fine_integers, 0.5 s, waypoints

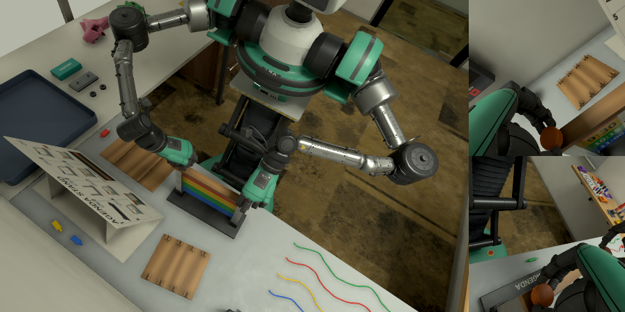R 427 -109 229, 0 -1 -100, -59 81 -1, 23, tips 14 27 124, 24 64 126, 6 66 125, -10 41 60, -21 40 54. L 424 122 228, 0 1 -100, -100 3 0, 22, tips 16 -29 124, 23 -66 125, 6 -66 125, -10 -41 59, -22 -41 53. Base. Camera 786 142 990, -52 -13 -84, -48 87 16
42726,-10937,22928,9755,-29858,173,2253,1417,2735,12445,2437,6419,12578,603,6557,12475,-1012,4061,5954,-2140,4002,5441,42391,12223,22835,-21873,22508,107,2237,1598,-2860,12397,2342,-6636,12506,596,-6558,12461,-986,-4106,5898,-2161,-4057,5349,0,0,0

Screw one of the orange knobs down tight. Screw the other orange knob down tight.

42726,-10937,22928,-5574,-30941,100,718,1707,4575,11953,2265,5385,12278,584,5887,12191,-1004,4229,5566,-2165,4156,5108,42382,12153,22937,-8518,30219,51,697,1624,-4456,11995,2267,-5874,12309,559,-5883,12264,-987,-4212,5622,-2164,-4178,5118,-9,2,2
